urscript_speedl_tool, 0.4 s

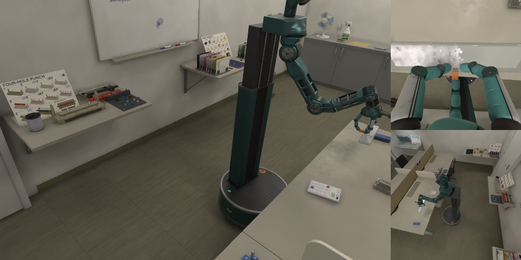R 965 778 1323, 0 100 0, -93 0 -36, 28, tips 0 -19 150, 16 9 150, -25 15 153. Base. Camera 950, 1 52 86, 100 -2 0

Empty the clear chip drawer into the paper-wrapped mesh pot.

speedl(in_tool([0.001, 0.001, 0.001, 0.00, 0.00, 0.00]), a=5)
rq_move(233)
set_thumb([0.000, 0.000, 0.000])
set_index([0.000, 0.000, 0.000])
set_middle([0.000, 0.000, 0.000])
set_base([0.000, 0.000, -0.245])
